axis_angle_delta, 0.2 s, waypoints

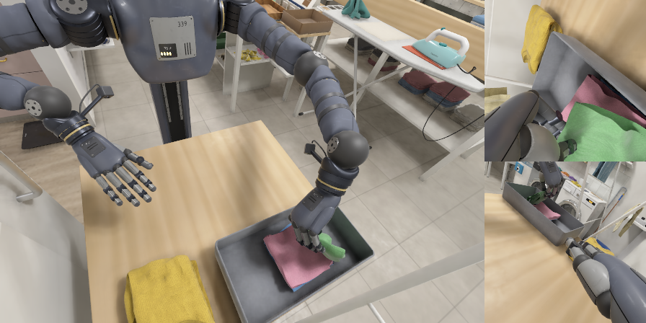R 440 -217 903, 12 24 -96, 91 37 21, 30, tips 55 104 74, 27 144 97, 5 153 102, -18 145 97, -40 123 85. L 753 117 903, 50 19 -85, 0 98 22, 0, tips 16 -37 123, 21 -51 126, 4 -49 127, -13 -48 122, -28 -49 109. Base. Camera 819 -158 1389, -52 36 -77, 44 89 12

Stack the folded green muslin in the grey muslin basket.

right position: 0.0 0.0 0.0; gripper: 2.9; thumb: 0.0 0.0 0.0; index: 0.0 -0.1 0.0; middle: 0.0 0.0 0.0; ring: 0.0 0.0 0.0
left position: 0.0 -1.3 -1.4; rotation: 1.00 -0.07 0.00 1.8; thumb: 0.5 -3.7 -2.0; index: -0.3 2.5 -1.4; middle: 0.1 1.4 -0.8; ring: 0.0 0.1 0.0; little: 0.0 -0.1 0.0
base: 0.0 0.0 0.0
